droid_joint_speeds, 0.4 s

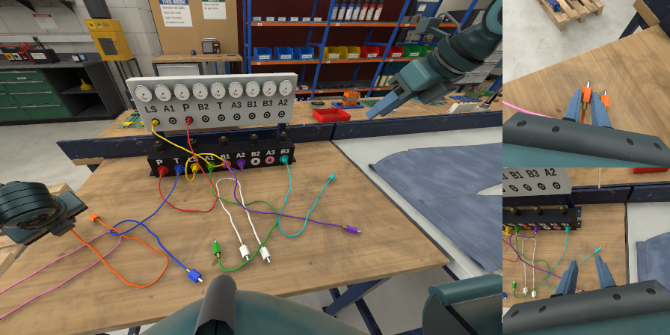R joints 116 78 -83 107 96 -89 16, 459 -372 301, 51 13 -85, 25 -97 1, 32. L joints 104 79 -118 123 46 -81 103, 433 440 57, 40 47 -79, 78 -63 2, 18. Torso joints 332. Base. Camera 114 -12 450, 77 -11 -63, -15 -99 0

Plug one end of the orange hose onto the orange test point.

[0.00, 0.00, 0.00, 0.00, 0.00, 0.00, 0.00, 0.71, 0.21, -0.36, 0.11, 0.21, 0.27, -0.19, -0.03, 1.00, 0.001, 0.000, 0.000, 0.000]
